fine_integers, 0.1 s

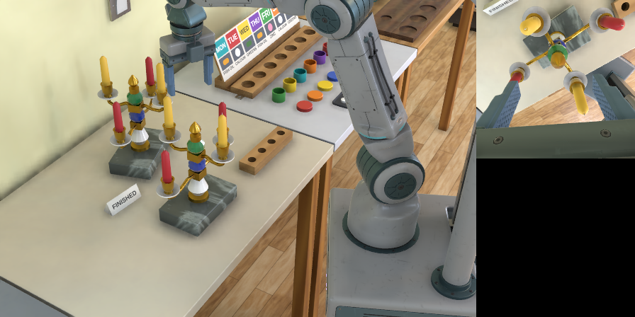R 496 -158 359, 0 0 -100, -80 -61 0, 80. Base. Camera 233 1152 1153, 9 -79 -60, -99 -11 -1
49571,-15794,35931,28123,-13949,71,8019,0,0,0

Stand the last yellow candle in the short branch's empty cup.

46642,-15494,37133,28116,-13946,-8,8019,3,1,-2
